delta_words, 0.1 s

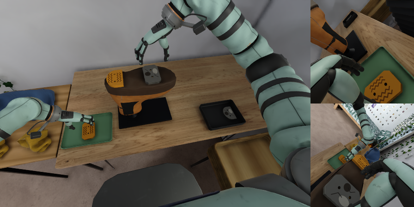R 2 273 352, 1 100 -1, -98 1 -20, 71, tips 13 -3 104, 18 81 105, 3 81 105. L -317 549 232, 0 100 0, -95 0 -30, 68, tips 13 1 105, 18 -80 106, 4 -80 105. Base. Head -12 50. Camera 619, 2 84 55, 100 -3 0

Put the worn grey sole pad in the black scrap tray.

R left 9 down 1 tipleft 1 open 1t500500500i500500500m500500500 L right 0 tipaway 0 open 1t500500500i500500500m500500500 B500500500
